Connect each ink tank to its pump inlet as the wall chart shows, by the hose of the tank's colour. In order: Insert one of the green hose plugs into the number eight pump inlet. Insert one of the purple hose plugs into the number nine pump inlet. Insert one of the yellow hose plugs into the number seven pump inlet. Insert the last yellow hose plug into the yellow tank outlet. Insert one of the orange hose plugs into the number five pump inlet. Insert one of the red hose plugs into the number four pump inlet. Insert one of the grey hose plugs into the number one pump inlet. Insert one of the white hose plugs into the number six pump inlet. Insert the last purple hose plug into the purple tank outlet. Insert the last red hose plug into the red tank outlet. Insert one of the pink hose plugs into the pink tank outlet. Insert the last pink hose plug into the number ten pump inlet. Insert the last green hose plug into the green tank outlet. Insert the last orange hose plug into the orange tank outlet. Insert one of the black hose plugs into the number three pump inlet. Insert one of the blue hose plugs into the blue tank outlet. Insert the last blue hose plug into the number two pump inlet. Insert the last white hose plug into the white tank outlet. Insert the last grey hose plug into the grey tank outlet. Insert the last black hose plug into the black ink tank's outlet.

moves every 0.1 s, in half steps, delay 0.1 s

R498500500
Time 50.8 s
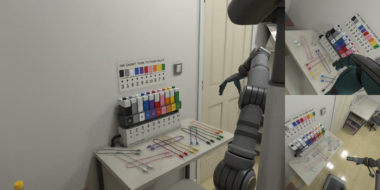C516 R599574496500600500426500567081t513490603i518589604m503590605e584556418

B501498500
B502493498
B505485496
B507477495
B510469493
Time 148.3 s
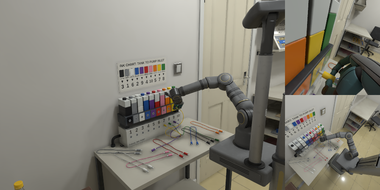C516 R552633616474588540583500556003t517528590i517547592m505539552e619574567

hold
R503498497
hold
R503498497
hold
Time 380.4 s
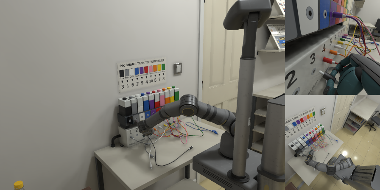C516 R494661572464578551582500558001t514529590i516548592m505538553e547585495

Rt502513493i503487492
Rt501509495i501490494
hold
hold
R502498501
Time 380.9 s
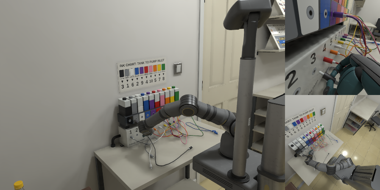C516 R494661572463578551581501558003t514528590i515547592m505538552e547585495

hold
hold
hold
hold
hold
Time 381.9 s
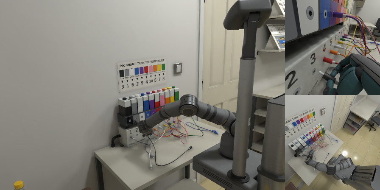C516 R494661572463578551581501558003t514528590i515547592m505538552e548585495

R499518511488514493500
R494516518488512495500
R492504518493506498500
R492496516
R493494512
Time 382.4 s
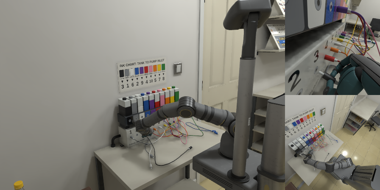C516 R494663574469582548585501553003t514528590i515547592m505538552e546589500

R496496507
hold
hold
Rt502513494i502488493m500499501
Rt503515492i503486491
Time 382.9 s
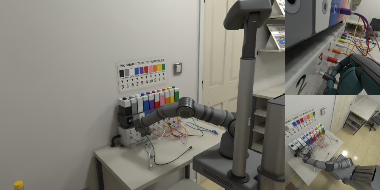C516 R492663576469582548585501552003t514528590i515547592m505538552e546590502

Rt503516491i503485490
R500496502t503515492i502486491
R502494501t503514493i503487492
R502492501t502512494i502489493
R502490501t502511495i502490494
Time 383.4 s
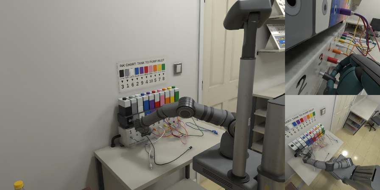C516 R492662576469582548585501553002t514528590i515547592m505538553e546589502

R500490502t503510495i502491495
R498490500t503509496i500491495
hold
Rt502508496i499492495
R500498502t502508496
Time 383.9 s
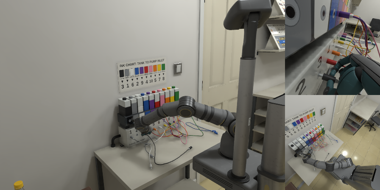C516 R493661576469582548585501552002t514528590i517548592m505538553e546588502

hold
Ri501493496
R500498502t502507497
R497498505t503510495i502491495
R494498508t503513494i503488493
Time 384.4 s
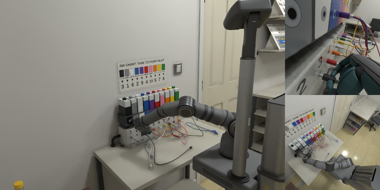C516 R492660576469582548585501553003t514528590i515548592m505538553e546588502

R490500511t503515492i503486491
R487500516t504517490i504484489
R486502518t504519489i504482487
R484500518t504521487i504481485
R485500516t505521487i505480485
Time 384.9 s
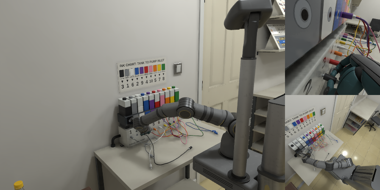C516 R491661577470582548585501552002t513529590i515548592m505538553e545591503

R489500513t505521487i505479484
R502498501
R509498496
R510500498
R506500500t504519487i505480485
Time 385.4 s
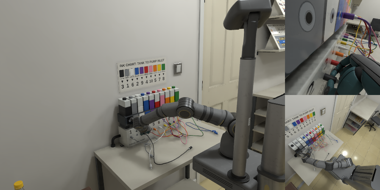C516 R491660578469582548585501553002t514529590i515548592m505538553e545591503

Rt504520487
R502498501t504521486i505480484
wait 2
Rt503517490i504484489
Rt501506497i501494497
Rt500499500i500501500
Rt500499500
Rt500498500i500502500
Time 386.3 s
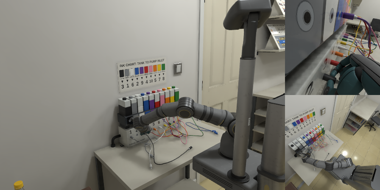C516 R491660578469582548585501553002t513528590i515548592m505538553e546590503

Rt501498500i500502500
Rt500494501i499507500m500500501
Rt501494501i499506499m500499505
Rt500497500m500500505
Rt501501499i500501499m500500505
Rm500500505
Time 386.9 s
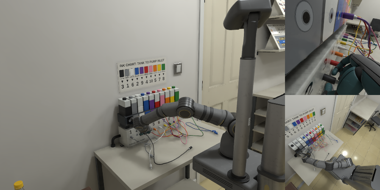C516 R491660578469582548585501552013t514521591i514556592m505537557e546590503

hold
R502496501m500500503
R510476491
R519452479m500500501
R531424459
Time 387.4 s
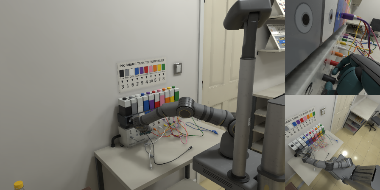C516 R491660577469582548585501552011t515523590i514556591m505537562e546589503

R542408446
R550400434
R554400427
R551406432
R547418439
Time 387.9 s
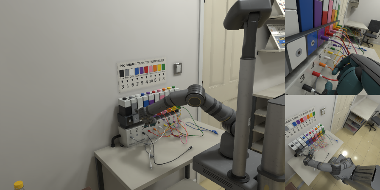C516 R500640565468582548585502553011t515523590i514556591m505537562e557571493

R537434452
R530450462
R517470479
R508486492
hold
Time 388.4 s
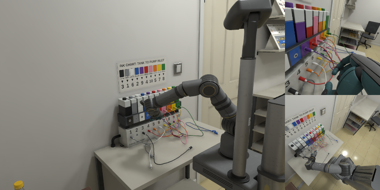C516 R508626554469582548585502553011t515523590i514556591m505537562e569560489

hold
hold
B500501500
B500510500
B501524500
B501537500
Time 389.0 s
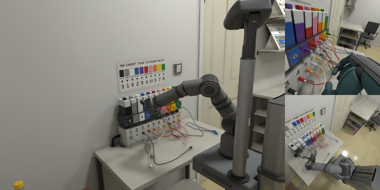C516 R508626553469582548585502552011t515523590i514556591m505537562e569560488

B501539500
B500530500
hold
hold
hold
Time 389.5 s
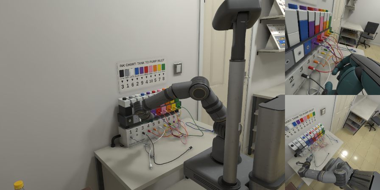C516 R494626544469582548585501552011t515523590i514556591m505537562e556560480

hold
hold
hold
hold
R505474497
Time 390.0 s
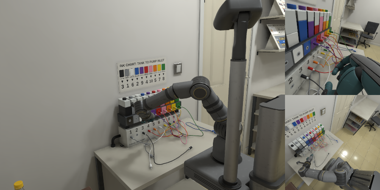C516 R495626545469582548585501552011t515523590i514556591m505537562e557560480

R510450489
R523424469
R539420451
R550432434
R555454431
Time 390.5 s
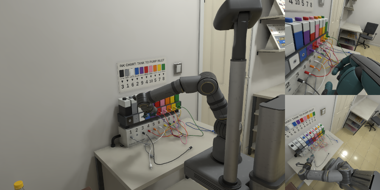C516 R500613538469582548585502553011t515523590i514556591m505537562e564555480

R548476436
R539488449
R523496469
hold
hold
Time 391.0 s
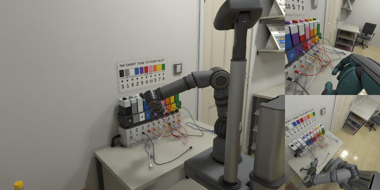C516 R508608526468582548585502553011t515523590i514556591m505537562e577550483

hold
hold
B500496500
B500486500
B500470500
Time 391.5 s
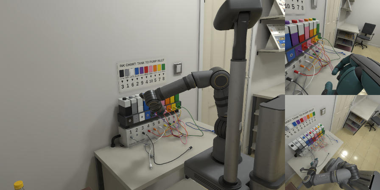C516 R509608526469582548585501552011t515523590i514556591m505537562e578550483

B500456500
B500445500
B500440500
B500440500
B500445500
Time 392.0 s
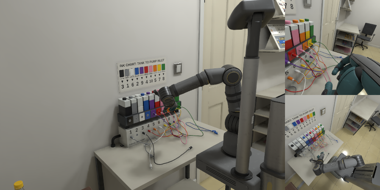C516 R527608539469582548585501552011t515523590i514556591m505537562e596550496

B500455500
B500469500
B500485500
hold
hold
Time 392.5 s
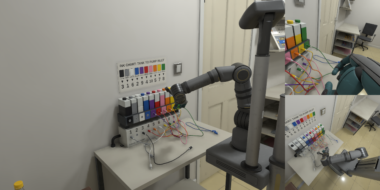C516 R544608551469582548585502553011t515523590i514556591m505537562e611550508

hold
hold
hold
R500500502
R500504498496496499500
R497510495489492499500
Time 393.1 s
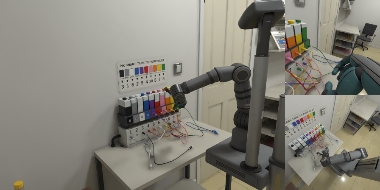C516 R543608551469582548585501552011t515523590i514556591m505537562e611550507

R493516489483486496500
R490520484478482495500
R488524478474476494500
R486526470468470496500
R483528465464464497500
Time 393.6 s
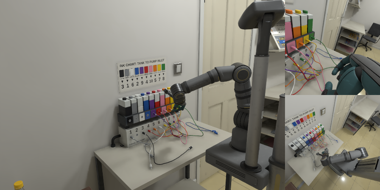C516 R541612548467587536580505559011t515523590i514556591m505537562e612550508

R480526462462458497500
R477524456463452499500
R476520454463446501500
R476516452466440502500
R478510454470436503500
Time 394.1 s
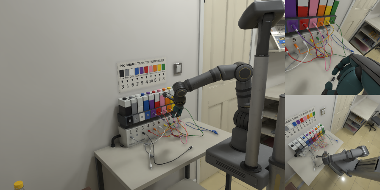C516 R536618536464593497555524580011t515523590i514556591m505537562e616549511

R479506456475430506500
R480502460482426509500
R481498464487422514500
R481492466492420516500e529498507
R482488469499418521500e530498505
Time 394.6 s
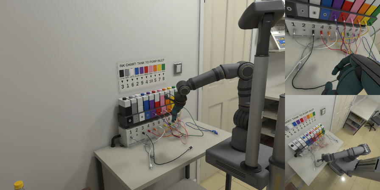C516 R532620526471589465512540591011t515523590i514556591m505537562e621548514

R483484473506416525500e529498501
R484478477514416530500e532498502
R484474484520418532500e533500502
R485470489530422536500e533500500
R485466498539424540500e534502498
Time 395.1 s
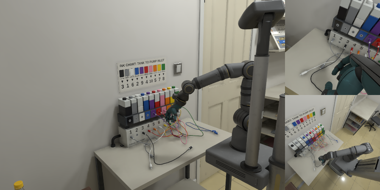C516 R528617519484587453448533579011t515523590i514556591m505537562e628548514

R485464506549430541500e536502495
R485462516558436543500e535504493
R487458524566442543500e535504491
R490454533574450541500e536504487
R494452543581458537500e533504485
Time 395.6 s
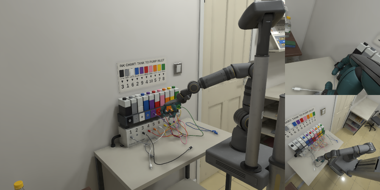C516 R524608520475594479408484537011t515523590i514556591m505537562e636548513

R498452550589468534500e533506484
R504450559594476530500e533506482
R510446565599486527500e532508478
R517444570602494520500e529508474
R527442576604506513500e526508473
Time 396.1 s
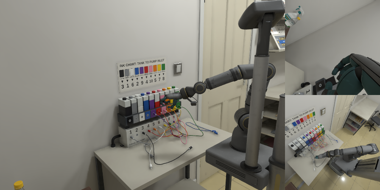C516 R523597533450580532414451488011t515523590i514556591m505537562e643550510

R536442580603516507500e522508474
R545444590594534505500e513506476
R552458600570556509500e492500484
R552482602528574522500e464490497
R546510592480582542500
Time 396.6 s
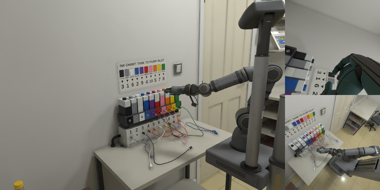C516 R531582553457532584413461470011t515523590i514556591m505537562e647551505

R532524570442580566500
R517530543423572589500e422486517
R505530519420566602500e425492515
R497532503423562606500e430496515
R495536495431560602500e437498520
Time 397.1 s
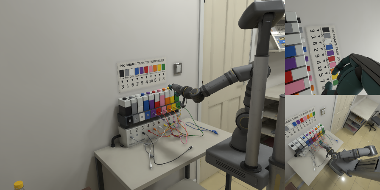C516 R539586567488550586437429532011t515523590i514556591m505537562e633548507

R499540488437558594500
R504544483445560584500
R507544478449560575500
R508544473454560565500
R512540472460558555500
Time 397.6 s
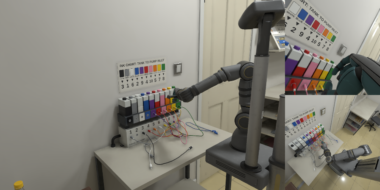C516 R538596564474575561518441579011t515523590i514556591m505537562e620548512

R513538470464556546500e469506524
R513532468468552539500e473506525
R513528470473546532500e477506524
R512522472477540524500
R511518477480534519500
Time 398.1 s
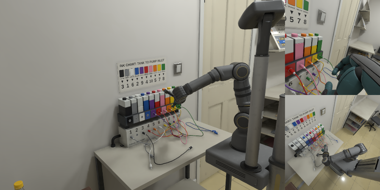C516 R541605556467580551571485569011t515523590i514556591m505537562e614549517

R508512482485528514500
R507508486488520509500
R504506491493514506500
hold
R502500500498502500500
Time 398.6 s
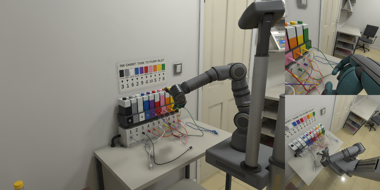C516 R543608551469582549584500554011t515523590i514556591m505537562e611550519

hold
hold
hold
R517500518500516498500t500499500i500501500
R538500536497532497500
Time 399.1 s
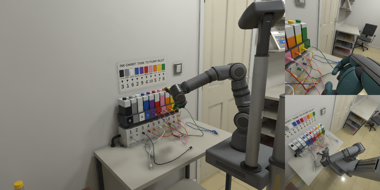C516 R543608551469582548585501553011t515523590i514556591m505537562e611550519

R562500557495552497500
R577500569493564498500
R585502578491574498500
R590506581489578499500
R590508581489578499500
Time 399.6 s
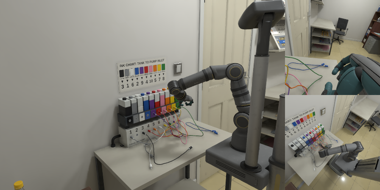C516 R556608562491584553599501517012t515522590i514557591m505537562e611551523

R592512580490578500500
R592516578490578502500e503516555
R593522576492580502500e506518558
R592528572492580502500
R591538568495578503500
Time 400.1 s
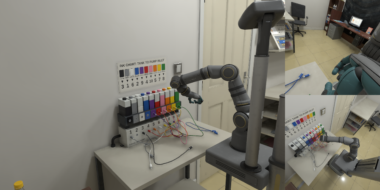C516 R580612581522589540587500451012t515522590i514557591m505537562e611554533

R592550564497576503500
R591562560498576500500
R590578554501572498500
R584592549504570493500
R576604539507568486500
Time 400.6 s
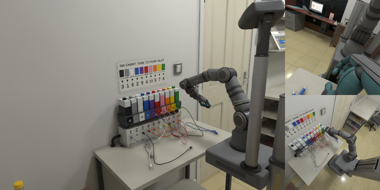C516 R601626594540589519544500410012t515522590i514557591m505537562e613560547

R564610533505570480500
R551608524502572477500
R542604518500576475500e524592581
R532594513498580476500e550600576
R527588510497582478500e573606570
